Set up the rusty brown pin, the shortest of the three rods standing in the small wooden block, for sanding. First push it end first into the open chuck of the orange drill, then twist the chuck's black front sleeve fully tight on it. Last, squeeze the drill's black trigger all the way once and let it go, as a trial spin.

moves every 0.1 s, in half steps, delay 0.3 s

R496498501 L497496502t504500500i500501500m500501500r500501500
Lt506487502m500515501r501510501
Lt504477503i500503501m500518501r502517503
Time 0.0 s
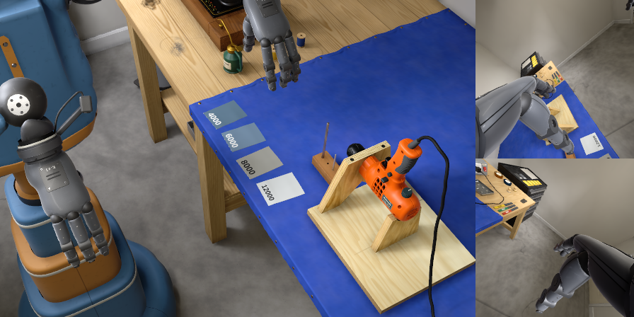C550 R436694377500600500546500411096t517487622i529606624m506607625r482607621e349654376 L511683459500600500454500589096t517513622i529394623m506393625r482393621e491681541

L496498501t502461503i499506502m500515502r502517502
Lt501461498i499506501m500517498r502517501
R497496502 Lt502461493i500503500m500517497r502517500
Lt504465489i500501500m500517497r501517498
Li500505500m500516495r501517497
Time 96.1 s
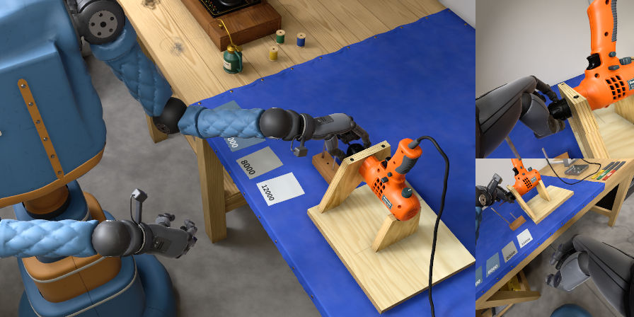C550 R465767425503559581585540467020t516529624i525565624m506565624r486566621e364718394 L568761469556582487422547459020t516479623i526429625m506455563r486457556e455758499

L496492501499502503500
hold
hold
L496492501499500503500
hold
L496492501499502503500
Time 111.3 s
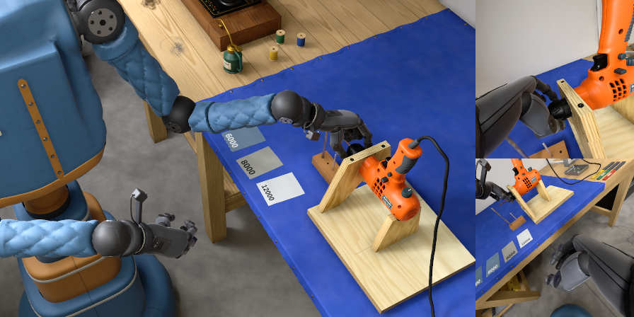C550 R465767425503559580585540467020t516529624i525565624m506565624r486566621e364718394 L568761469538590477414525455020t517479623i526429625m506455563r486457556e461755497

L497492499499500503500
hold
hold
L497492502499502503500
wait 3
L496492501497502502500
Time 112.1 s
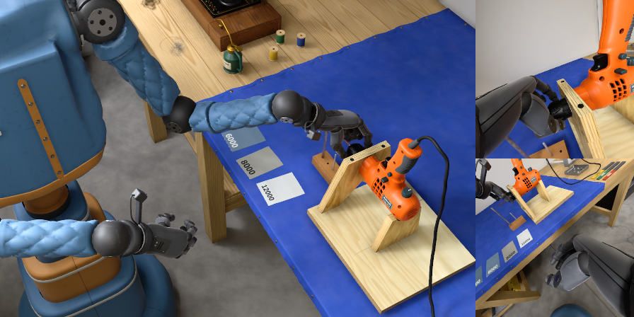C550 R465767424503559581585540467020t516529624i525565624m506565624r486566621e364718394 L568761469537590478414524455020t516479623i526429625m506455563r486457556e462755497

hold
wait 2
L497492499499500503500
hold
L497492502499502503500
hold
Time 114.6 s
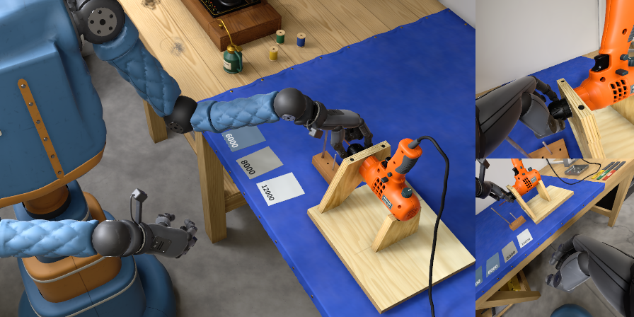C550 R465767425503559581585540467020t516529624i525565624m506565624r486566621e364718394 L568761469534591476414521454020t516479623i526429625m506455563r486457556e463754496

hold
L497492499498502504500
hold
hold
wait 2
L497492502
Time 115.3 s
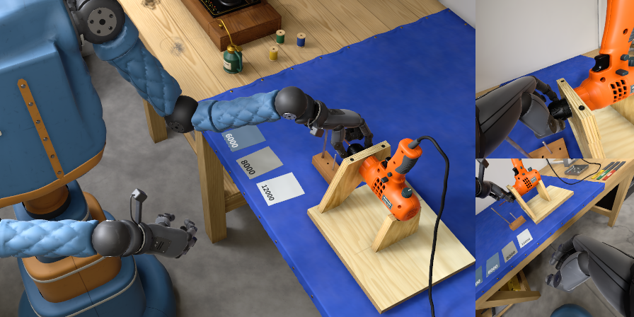C550 R464767425504559580585540467020t516529624i525565624m506565624r486566621e364718394 L568761469533591475413519454020t516479623i526429625m506455563r486457556e463754496

hold
L497492502499500503500
hold
hold
L496492501499502503500
hold
hold
L498492501497502502500
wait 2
L497492502499500503500
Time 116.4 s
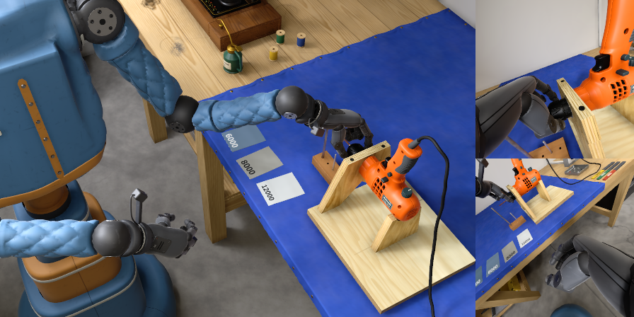C550 R465767425503559581585540467020t516529624i525565624m506565624r486566621e364718394 L568761469532591475413518454020t517479623i526429625m506455563r486457556e464754496

hold
hold
L497492502499502503500
hold
hold
hold
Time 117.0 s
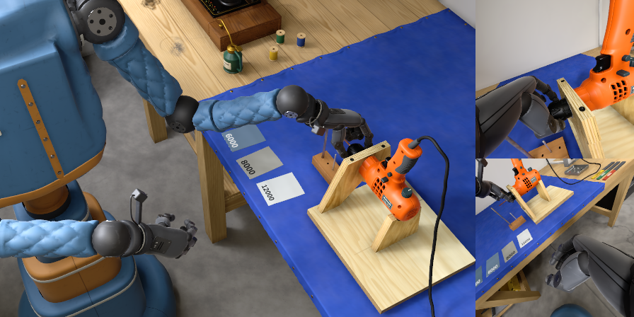C550 R465767424503559581585540467020t516529624i525565624m506565624r486566621e364718394 L568761469531591474413517454020t516479623i526429625m506455563r486457556e464753496

hold
hold
L497492499498502504500
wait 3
L497492502
hold
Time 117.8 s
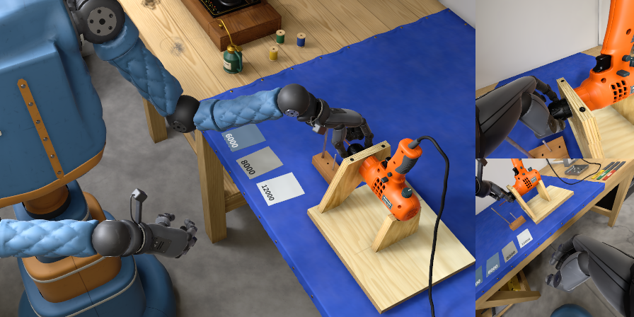C550 R465767425503559581585540467020t516529624i525565624m506565624r486566621e364718394 L568761469530592473412515454020t517479623i526429625m506455563r486457556e465753495

hold
L498492501499500503500
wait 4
L497492502498502504500
hold
hold
hold
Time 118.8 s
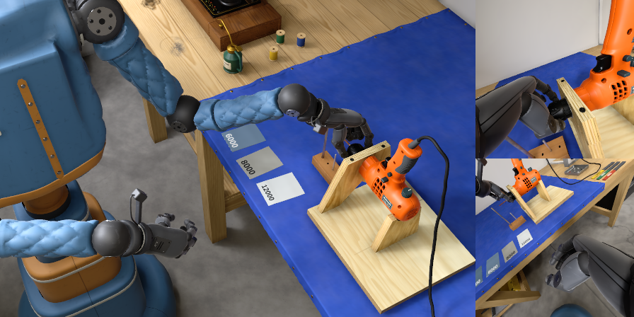C550 R464767425503559581585540467020t516529624i525565624m506565624r486566621e364718394 L568761469529592473412514454020t516479623i526429625m506455563r486457556e465753495

hold
hold
hold
hold
L498492501498502504500
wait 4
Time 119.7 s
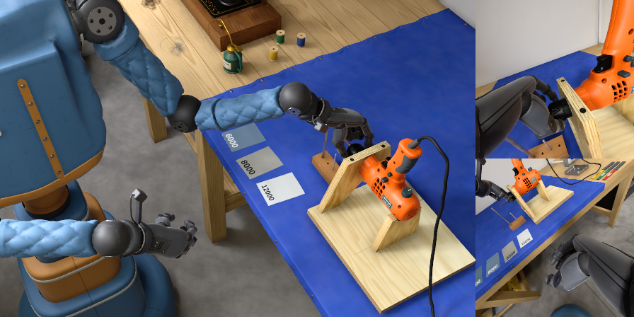C550 R464767425503559581585540467020t516529624i525565624m506565624r486566621e364718394 L568761469527592472412512454020t517479623i526429625m506455563r486457556e465753495

hold
L496492501499500503500
hold
hold
hold
L498492501497502502500
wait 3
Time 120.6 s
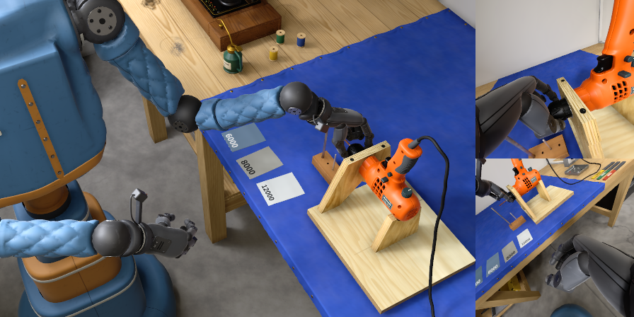C550 R465767425503559581585540467020t516529624i525565624m506565624r486566621e364718394 L568761469527592472412511454020t516479623i526429625m506455563r486457556e466752495

L497492502499502503500
hold
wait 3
L498492501499500503500t507458482
hold
L497492502499502503500
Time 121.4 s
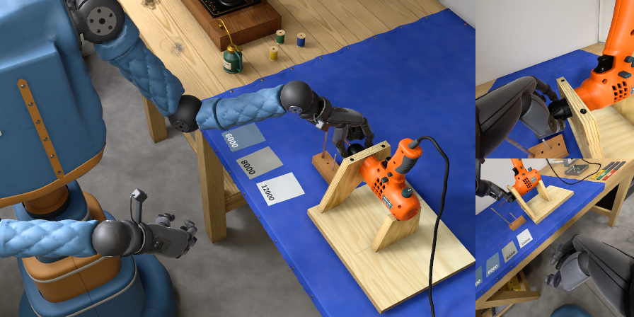C550 R465767425503559581585540467020t516529624i525565624m506565624r486566621e364718394 L568761469526592471412510454020t517479623i526429625m506455563r486457556e466752495

L497492502
hold
hold
L497492502498502504500
hold
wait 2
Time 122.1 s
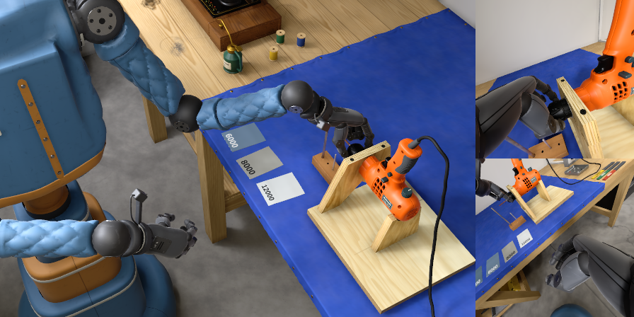C550 R465767425503559581585540467020t516529624i525565624m506565624r486566621e364718394 L568761469525592471412509454020t516479623i526429625m506455563r486457556e466752495

hold
hold
hold
L498492501498502504500
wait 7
L497492502499502503500
hold
hold
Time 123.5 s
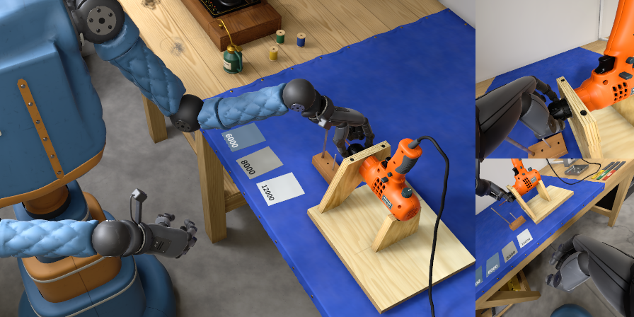C550 R464767425503559581585540467020t516529624i525565624m506565624r486566621e364718394 L568761469523593470412507453020t516479623i526429625m506455563r486457556e467751494

hold
hold
L497492502498502504500
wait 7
L498492501498502504500
hold
hold
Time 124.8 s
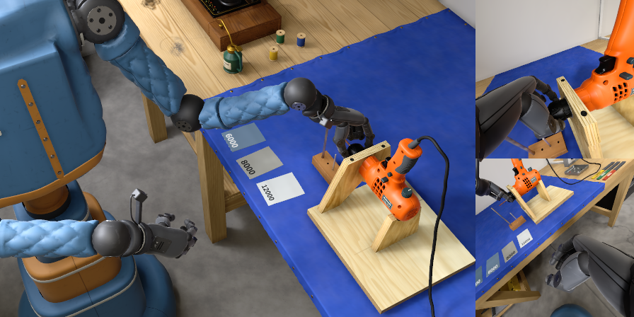C550 R465767425503559581585540467020t516529624i525565624m506565624r486566621e364718394 L568761469522593469412505453020t516479623i526429625m506455563r486457556e468751494

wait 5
L497492502498502504500
hold
hold
hold
hold
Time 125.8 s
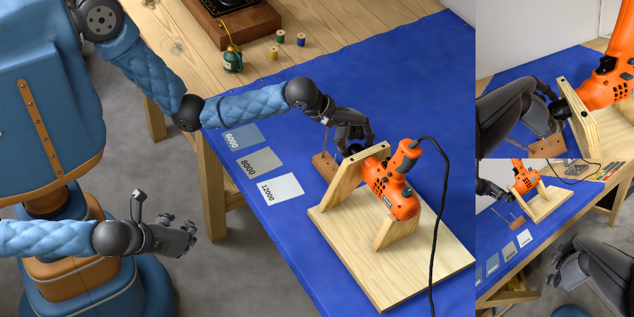C550 R464767425503559581585540467020t516529624i525565624m506565624r486566621e364718394 L568761469520593468412503453020t516479623i526429625m506455563r486457556e468750494

hold
hold
hold
L498492501498502504500
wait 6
L497492502499502503500
hold
hold
hold
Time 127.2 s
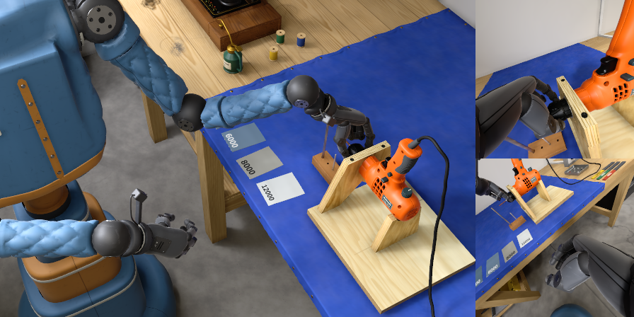C550 R464767425503559581585540467020t516529624i525565624m506565624r486566621e364718394 L568761469519593468412502453020t516479623i526429625m506455563r486457556e469750494

L497492502497502502500
hold
L498492501499502503500
hold
hold
hold
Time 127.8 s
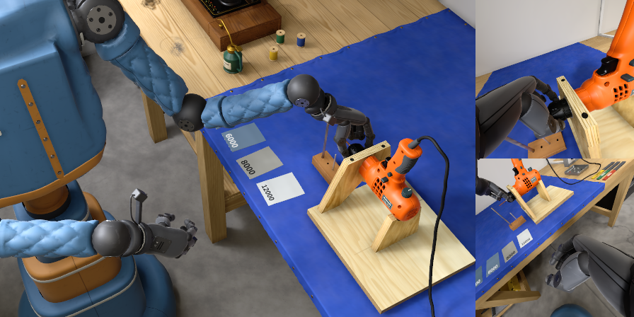C550 R465767425503559581585540467020t516529624i525565624m506565624r486566621e364718394 L568761469518593467412500453020t516479623i526429625m506455563r486457556e469750493

hold
hold
L497492502498502504500t509458482
hold
hold
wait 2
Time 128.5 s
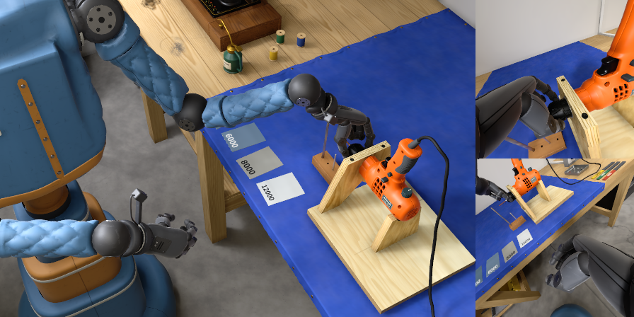C550 R465767424503559581585540467020t516529624i525565624m506565624r486566621e364718394 L568761469516593467412499453020t516479623i526429625m506455563r486457556e469750493

hold
hold
hold
hold
L498492501498502504500
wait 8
L498492501498500504500
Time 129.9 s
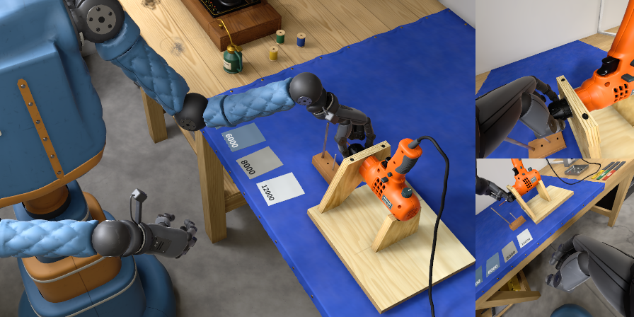C550 R464767425504559581585540467020t516529624i525565624m506565624r486566621e364718394 L568761469515593466411497454020t517479623i526429625m506455563r486457556e470749493

hold
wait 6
L498492501498502504500
hold
hold
hold
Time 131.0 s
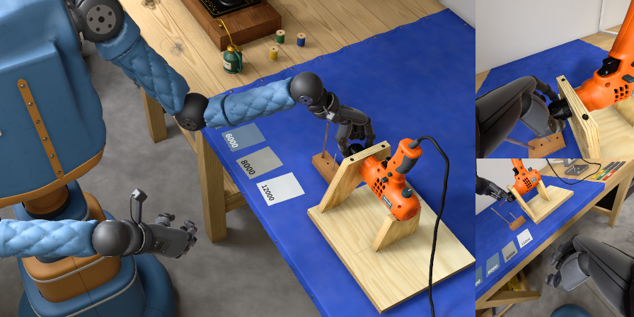C550 R464767425503559581585540467020t516529624i525565624m506565624r486566621e364718394 L568761469514593465412496453020t516479623i526429625m506455563r486457556e470749493

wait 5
L498492501498502504500
hold
hold
hold
hold
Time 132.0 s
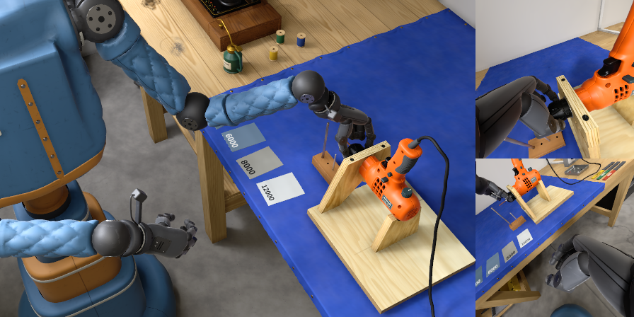C550 R464767425503559581585540467020t516529624i525565624m506565624r486566621e364718394 L568761469512593464412494454020t516479623i526429625m506455563r486457556e471748493

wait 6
L498492501498500504500
hold
L498492501498502501500
L498492501498502501500
hold
hold
hold
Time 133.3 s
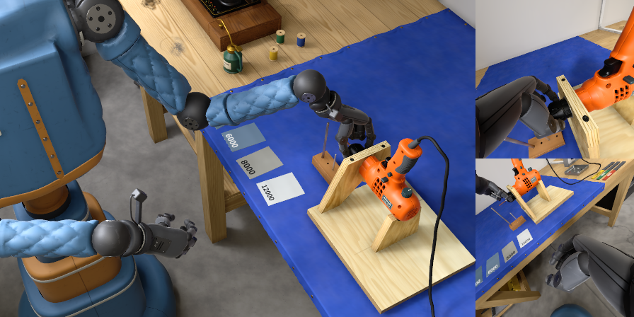C550 R464767425504559581585540467020t516529624i525565624m506565624r486566621e364718394 L568761469511593464412492453020t516479623i526429625m506455563r486457556e472748493

hold
hold
L498492501498502504500
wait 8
L498492501498502504500
hold
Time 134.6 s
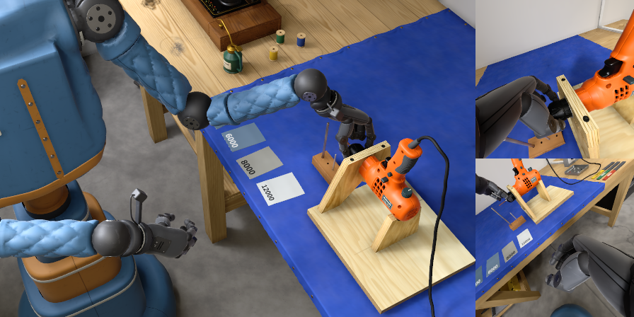C550 R464767425503559581585540467020t516529624i525565624m506565624r486566621e364718394 L568761469510593463412491454020t516479623i526429625m506455563r486457556e472747492

hold
L498490501498500501500
hold
hold
hold
hold
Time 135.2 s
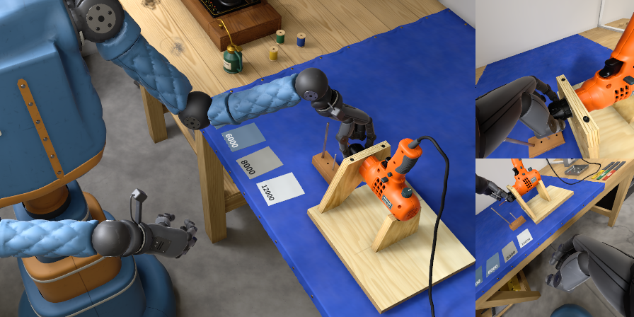C550 R464767425503559581585540467020t516529624i525565624m506565624r486566621e364718394 L568761469509592463412490454020t517479623i526429625m506455563r486457556e473747492

L498492501497502502500
hold
hold
hold
L498492501499502503500
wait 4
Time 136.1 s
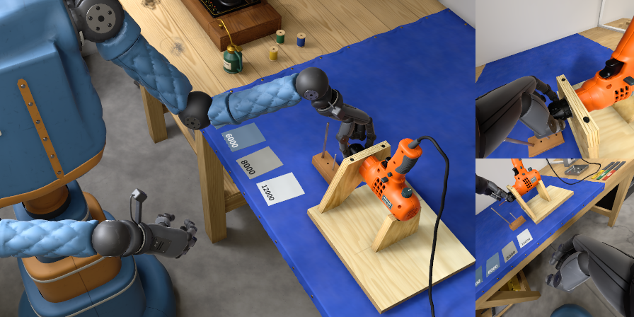C550 R464767424504559580585540467020t516529624i525565624m506565624r486566621e364718394 L568761469508592462412488454020t516479623i526429625m506455563r486457556e473747492

hold
L498492501498500504500
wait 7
L498492501497502502500
hold
hold
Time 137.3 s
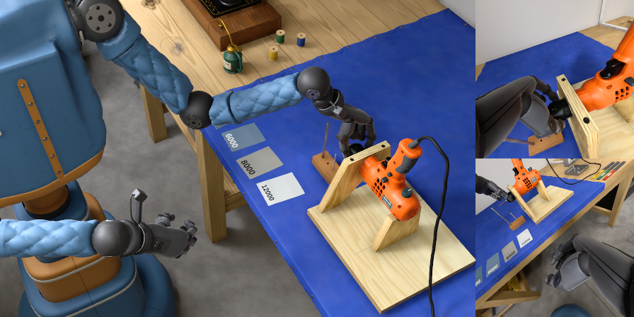C550 R464767425503559581585540467020t516529624i525565624m506565624r486566621e364718394 L568761469507592462412487454020t516479623i526429625m506455563r486457556e473746492

hold
hold
L498492501499502503500
hold
hold
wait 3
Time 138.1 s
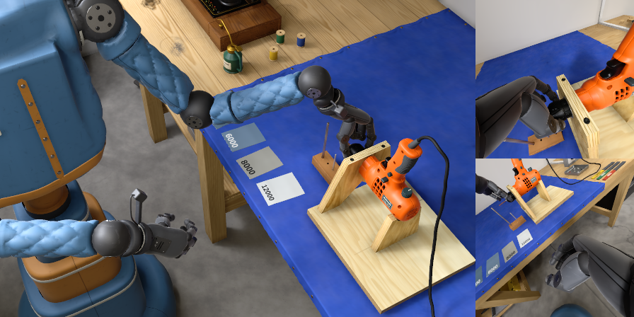C550 R464767425503559581585540467020t516529624i525565624m506565624r486566621e364718394 L568761469505592461412486454020t516479623i526429625m506455563r486457556e474746492

hold
L498492501498500504500
hold
hold
L498492501498502501500
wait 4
L498492501498502504500
hold
hold
hold
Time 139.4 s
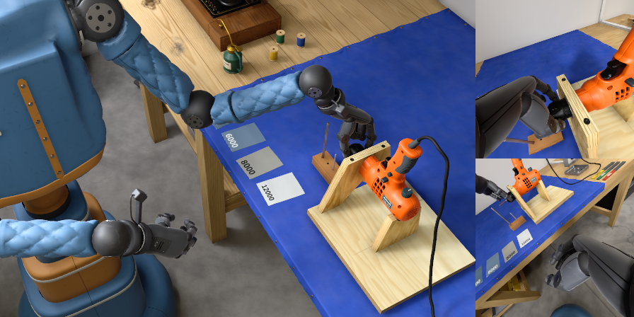C550 R464767425504559581585540467020t516529624i525565624m506565624r486566621e364718394 L568761469504592460413484454020t516479623i526429625m506455563r486457556e474746492

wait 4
L498492501497502502500
hold
hold
hold
L498490501499502503500
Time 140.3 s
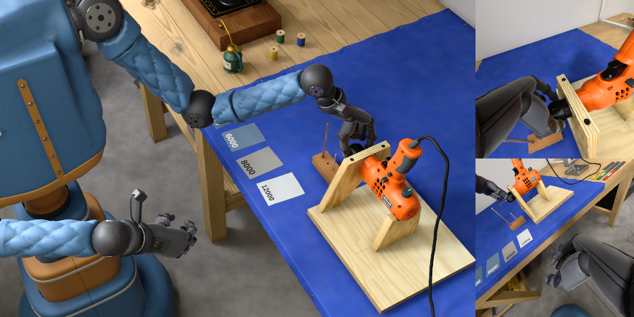C550 R464767425503559581585540467020t516529624i525565624m506565624r486566621e364718394 L568761469503591459413483454020t516479623i526429625m506455563r486457556e475745492

hold
hold
L498492501498500501500
hold
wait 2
L498492501498502504500
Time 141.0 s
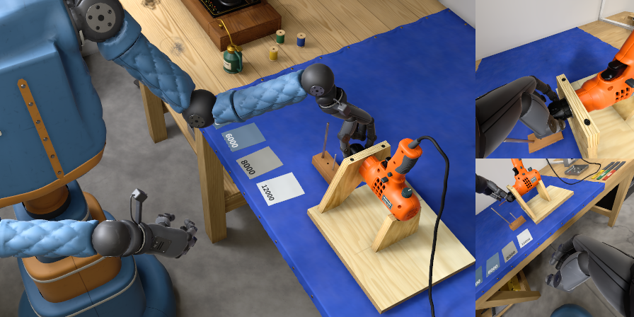C550 R465767425503559581585540467020t516529624i525565624m506565624r486566621e364718394 L568761469502591459413482454020t516479623i526429625m506455563r486457556e475745492

hold
hold
hold
hold
hold
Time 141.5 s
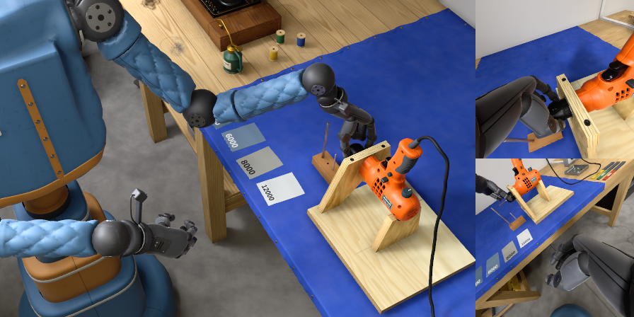C550 R464767425503559581585540467020t516529624i525565624m506565624r486566621e364718394 L568761469501591459413480454020t516479623i526429625m506455563r486457556e476744491

hold
hold
hold
L498492501497502502500
hold
hold
L498492501499502503500
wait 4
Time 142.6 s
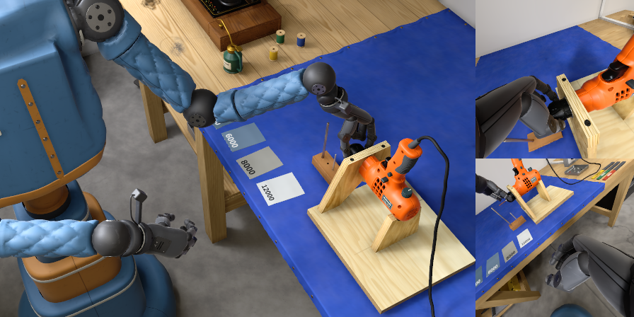C550 R464767425503559581585540467020t516529624i525565624m506565624r486566621e364718394 L568761469500591458413479455020t516479623i526429625m506455563r486457556e476744491

hold
hold
hold
L498492501498500504500
hold
hold
L498492501498502501500
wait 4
L498492501497502502500
hold
hold
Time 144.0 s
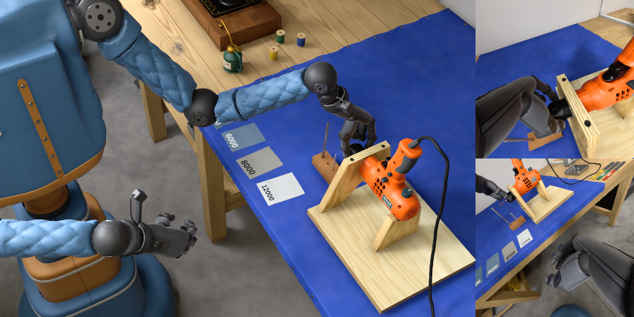C550 R464767425503559581585540467020t516529624i525565624m506565624r486566621e364718394 L568761469499591458414478454020t516479623i526429625m506455563r486457556e476744491

L498490501499502503500
hold
hold
hold
hold
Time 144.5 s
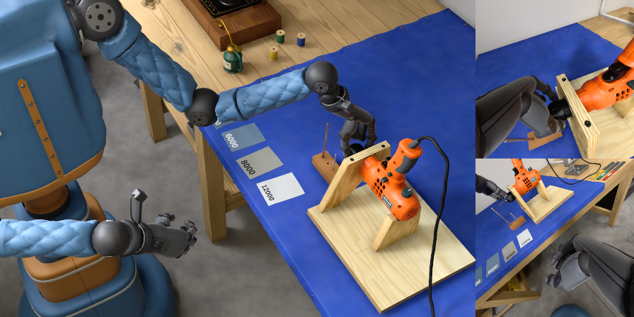C550 R465767425503559581585540467020t516529624i525565624m506565624r486566621e364718394 L569761469498590457414477455020t516479623i526429625m506455563r486457556e477743491

L498492501497500502500
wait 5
L499492503499502503500
hold
L498492501497502502500
hold
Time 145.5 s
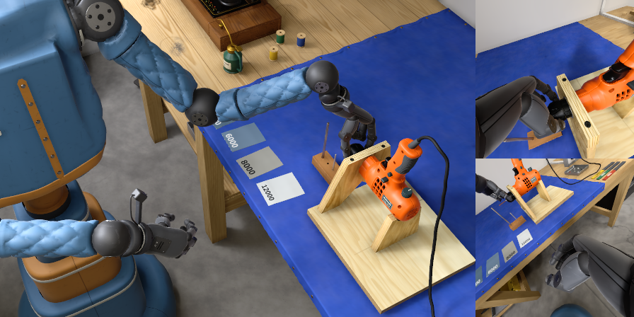C550 R464767425504559580585540467020t516529624i525565624m506565624r486566621e364718394 L568761469497590457414476454020t516479623i526429625m506455563r486457556e477743491

hold
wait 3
L499492503499502503500
hold
hold
L498492501497500502500
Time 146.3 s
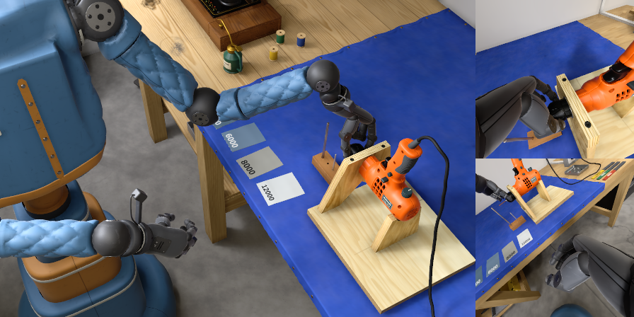C550 R464767425503559581585540467020t516529624i525565624m506565624r486566621e364718394 L569761469497590456414475455020t516479623i526429625m506455563r486457556e477743491

hold
hold
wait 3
L499492503498502504500
hold
hold
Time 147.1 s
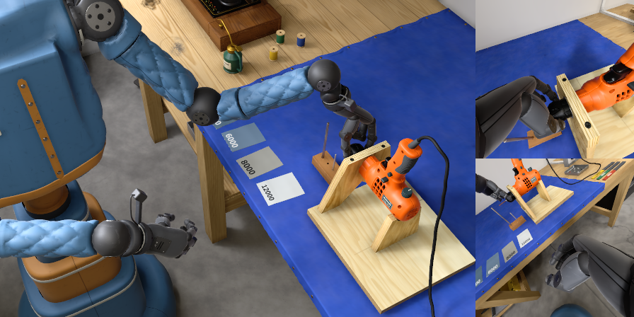C550 R464767425503559581585540467020t516529624i525565624m506565624r486566621e364718394 L569761469496589456415473455020t516479623i526429625m506455563r486457556e478742491

hold
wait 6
L498492501497502502500
hold
hold
L498490501499500503500
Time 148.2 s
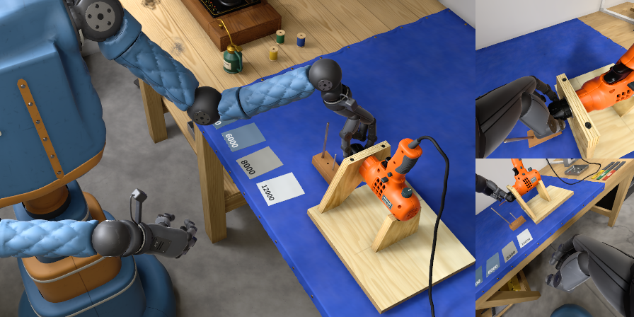C550 R464767425504559581585540467020t516529624i525565624m506565624r486566621e364718394 L569761469494589455415472455020t516479623i526429625m506455563r486457556e478742491

hold
hold
hold
hold
L499492503497502502500
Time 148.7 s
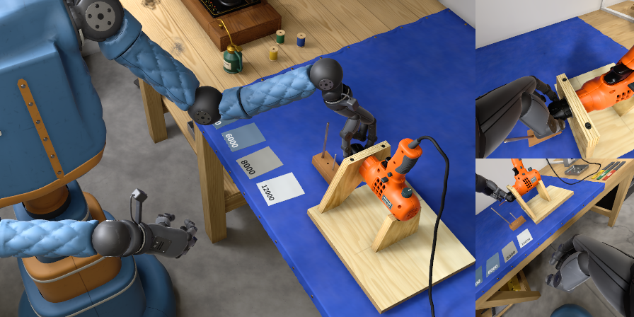C550 R465767425503559581585540467020t516529624i525565624m506565624r486566621e364718394 L569761469493589455416471455020t516479623i526429625m506455563r486457556e479741491

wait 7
L498492501498502504500
hold
hold
hold
hold
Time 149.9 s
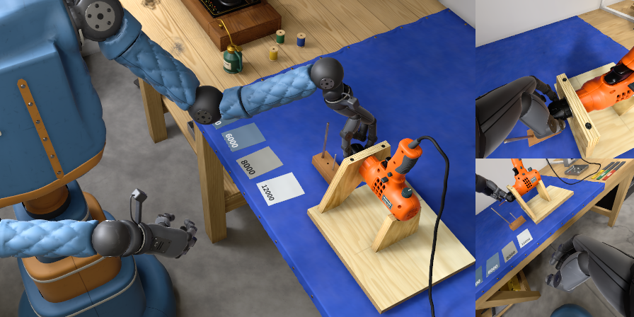C550 R464767424504559581585540467020t516529624i525565624m506565624r486566621e364718394 L569761469492589454416470456020t516479623i526429625m506455563r486457556e479741491

hold
hold
L499492503497500502500
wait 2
L498490501499502503500
hold
L499492503
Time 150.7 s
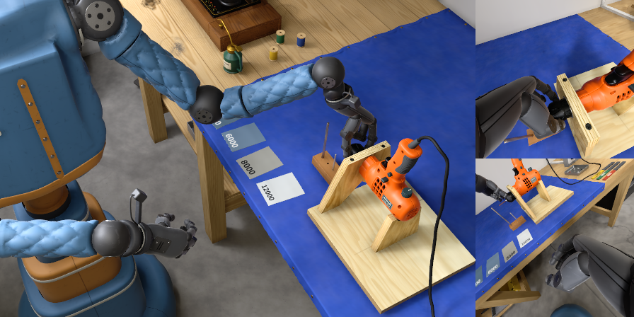C550 R464767425504559581585540467020t516529624i525565624m506565624r486566621e364718394 L569761469491588453416468456020t516479623i526429625m506455563r486457556e479740491

hold
hold
hold
L499492503497502502500
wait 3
L498490501499500503500
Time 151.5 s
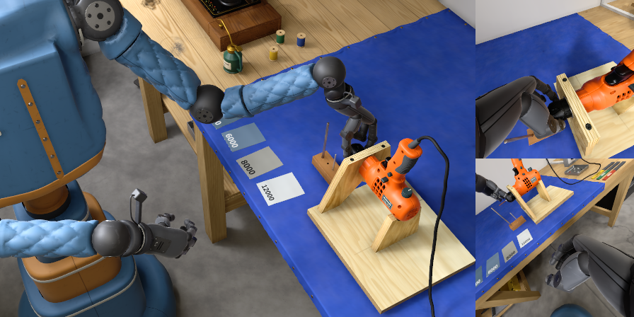C550 R464767424504559581585540467020t516529624i525565624m506565624r486566621e364718394 L569761469490588453416467456020t516479623i526429625m506455563r486457556e480740491

hold
hold
hold
L499492503497502502500
hold
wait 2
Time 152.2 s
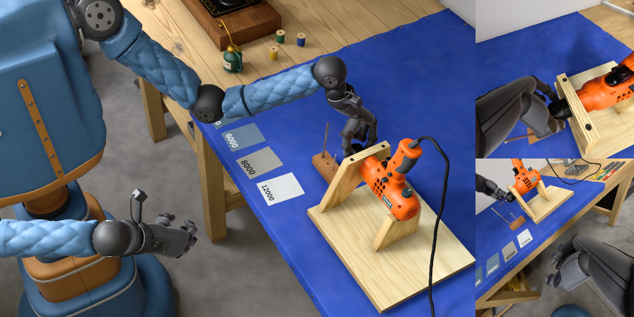C550 R465767425503559581585540467020t516529624i525565624m506565624r486566621e364718394 L569761469489588453417466456020t516479623i526429625m506455563r486457556e480740491

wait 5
L499492503497500502500
hold
hold
L499490503499502503500
hold
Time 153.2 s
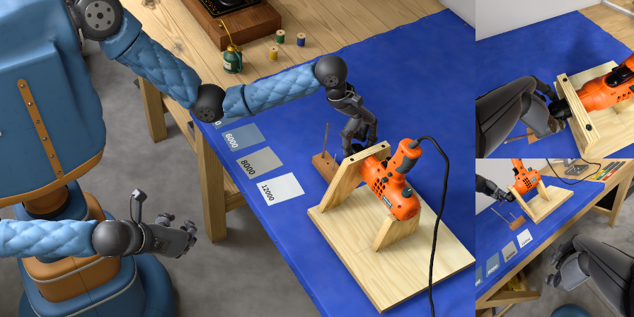C550 R464767425504559581585540467020t516529624i525565624m506565624r486566621e364718394 L569761469489587452417465456020t516479623i526429625m506455563r486457556e481739491

hold
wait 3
L499492503497500502500
hold
hold
L499492503498502501500
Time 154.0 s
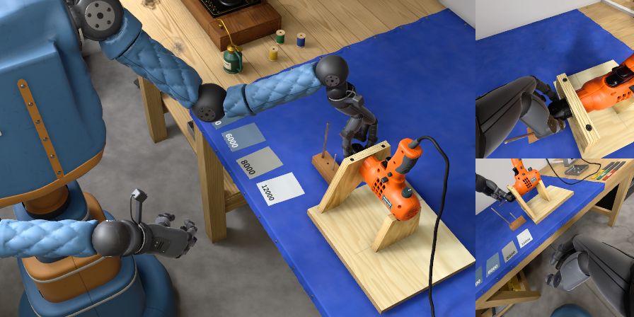C550 R464767425503559581585540467020t516529624i525565624m506565624r486566621e364718394 L569761469487587452418464456020t516479623i526429625m506455563r486457556e481739491

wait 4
L499492503498502504500
hold
hold
L498490501498500501500
hold
L499492503
